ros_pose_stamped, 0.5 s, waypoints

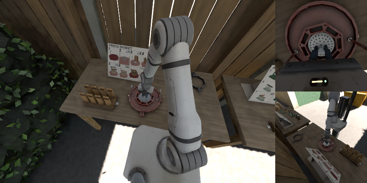R 443 206 50, 0 1 -100, -12 -99 -1, 21. Base. Camera -7 166 784, 54 12 -83, 22 -98 0
pose: {position: {x: 0.4434, y: 0.2064, z: 0.0499}, orientation: {x: -0.998, y: 0.063, z: -0.001, w: 0.003}}
gripper: {position: 0.0212}
base: {forward: 0.0000, left: 0.0000, turn_left: 0.000}

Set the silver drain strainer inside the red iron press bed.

pose: {position: {x: 0.4428, y: 0.2062, z: 0.0487}, orientation: {x: -0.998, y: 0.062, z: -0.002, w: 0.004}}
gripper: {position: 0.0371}
